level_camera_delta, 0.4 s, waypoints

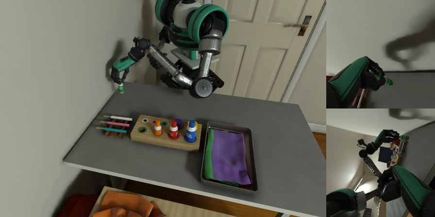R 5 464 1072, 69 -48 -53, -54 14 -83, 18, tips 15 30 125, 21 63 125, 4 63 125, -13 63 121, -28 66 110. L -208 510 886, -13 99 3, 95 12 30, 6, tips 16 -37 124, 21 -57 125, 3 -59 126, -13 -53 121, -28 -54 110. Base. Camera 630, 1 61 79, 100 -1 0

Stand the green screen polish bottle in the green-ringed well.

R501499499500500500500t500500500i500500500m500500500r500499500l500499500 L530480440499500500494t499491497i500505498m501506497r500499500l500500500 B500500500
